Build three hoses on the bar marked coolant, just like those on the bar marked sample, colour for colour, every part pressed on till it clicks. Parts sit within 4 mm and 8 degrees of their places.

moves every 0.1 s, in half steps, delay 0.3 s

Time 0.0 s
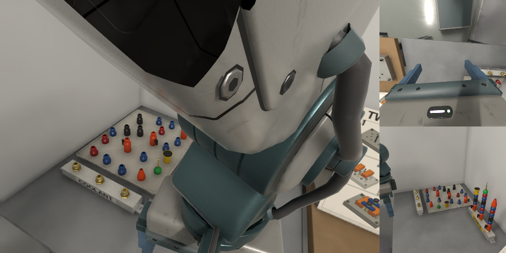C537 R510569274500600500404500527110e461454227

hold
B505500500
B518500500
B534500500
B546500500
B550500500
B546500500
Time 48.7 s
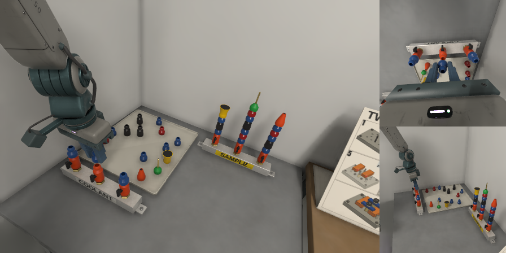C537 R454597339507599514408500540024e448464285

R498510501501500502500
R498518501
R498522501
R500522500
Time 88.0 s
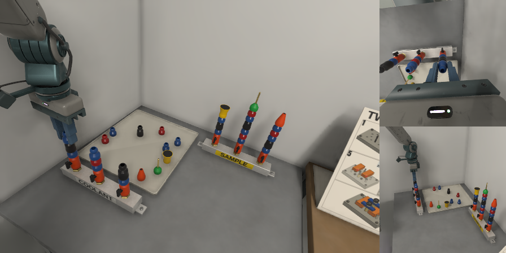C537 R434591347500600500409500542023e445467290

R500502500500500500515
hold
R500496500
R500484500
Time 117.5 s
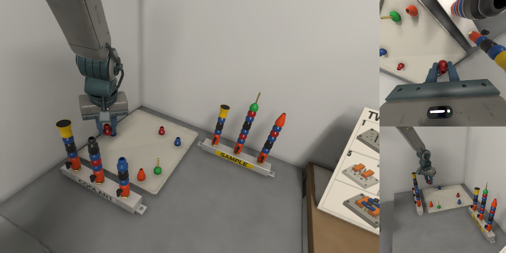C537 R452597366491598520408500461024e463473301

R549452413
R548456414
R543464424
R535476436
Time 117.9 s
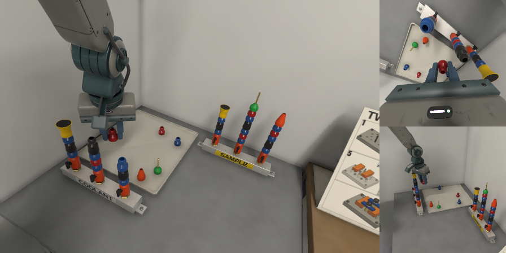C537 R463585347494598521404500473024e464462281

R525492458
R515504477
R506506492499502498500
hold
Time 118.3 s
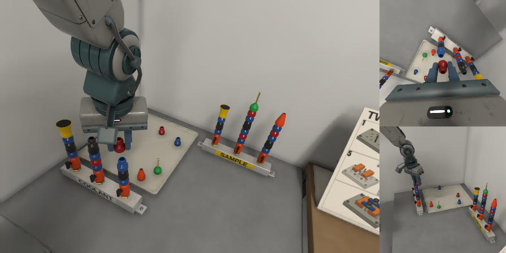C537 R471579333494598521404500473024e464456264

R499500498500500500500
R500500500
hold
hold
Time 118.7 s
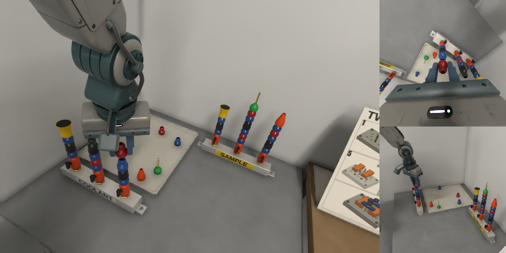C537 R472580330495598520403500474024e464455262

R500510500
R500518500
R498522501
R498520501
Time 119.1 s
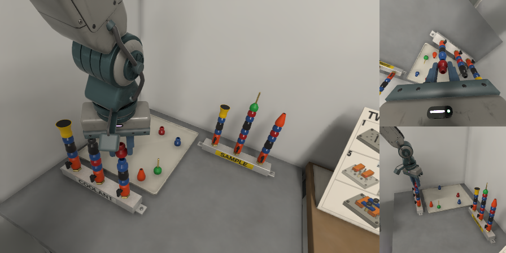C537 R472580330494598520404500474024e464455262

R500518500
R500516500
R500514500
R500510500
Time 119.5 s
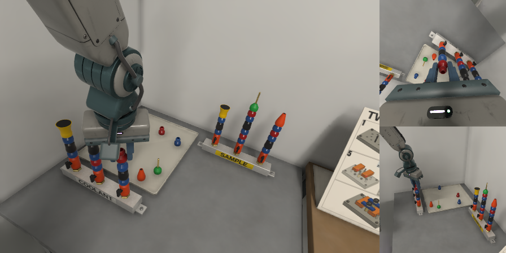C537 R472584330494598520404500474024e466456266

R500510500
hold
hold
R500504500498500501514
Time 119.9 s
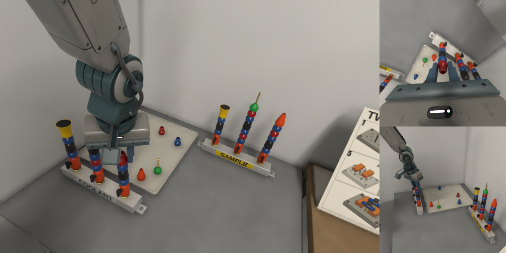C537 R472586330494598521404500474024e467457268

R500502500
hold
R500494500
R500484500
R500474500
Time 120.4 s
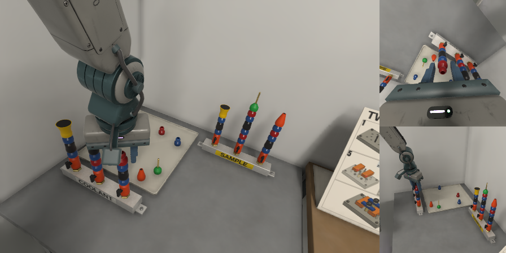C537 R472586330494598520404499473038e467457268

R498462507500498500500
R493460519500494500500
R483480541500490500500
R472508566502488499500
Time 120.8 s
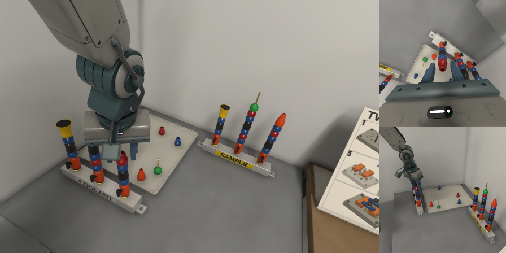C537 R472584330494598520404499473038e466456266

R467530584503484500500e508524583
R463542592503478500500
R460546592501476502500
R460550592501474502500
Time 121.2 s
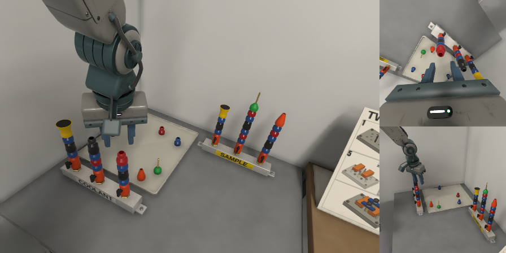C537 R470578337493598520405500468038e465457268

R462550591504474502500
R462550591504474502500
R462550591504476502500
R462552591504476502500
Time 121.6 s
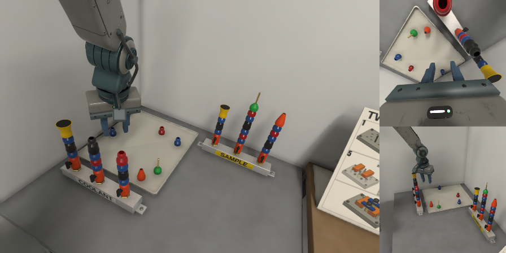C537 R461587356489598519411499454038e467465289

R462554588503478500500
R462554585503480500500
R470550573501484502500
R477546556501490502500
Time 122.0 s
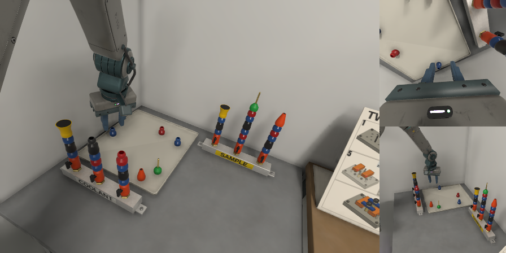C537 R452600378484597519423500436038e469479307

R487536534
R493524516
R498510507503500500500
hold
